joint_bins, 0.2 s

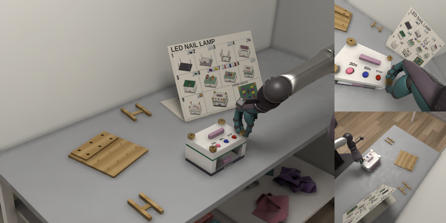R joints 44 104 69 124 31 -91 -74, 453 83 106, 0 0 -100, 94 -34 0, 16, tips 12 31 124, 24 60 125, 6 63 125, -10 41 57, -21 41 52. Torso joints 815. Base. Camera -275 1161 891, 62 -61 -49, -69 -73 3

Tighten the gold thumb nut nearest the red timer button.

128 127 129 129 130 127 128 4 120 114 134 129 134 130 129 135 131 128 128 128 128 128 128 128 128 128 128
